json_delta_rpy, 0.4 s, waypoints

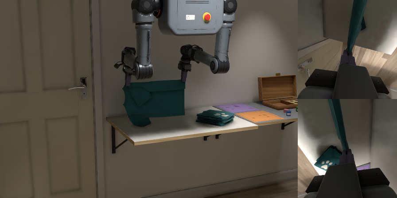R 455 -199 287, 21 0 -98, 98 1 21, 4. L 451 201 287, 22 0 -98, -98 -1 -22, 4. Base. Camera -1899 975 726, 91 -36 -21, -37 -93 -1

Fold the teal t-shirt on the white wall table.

{"right": {"position": {"x": 25.3, "y": 0.2, "z": -22.8}, "rotation": {"roll": -0.2, "pitch": 0.8, "yaw": 0.0}, "grip": 0.03}, "left": {"position": {"x": 25.4, "y": 0.5, "z": -22.0}, "rotation": {"roll": -0.3, "pitch": 0.8, "yaw": 0.0}, "grip": 0.01}, "base": {"forward": 0.1, "left": 0.1, "turn_left": 0.0}}
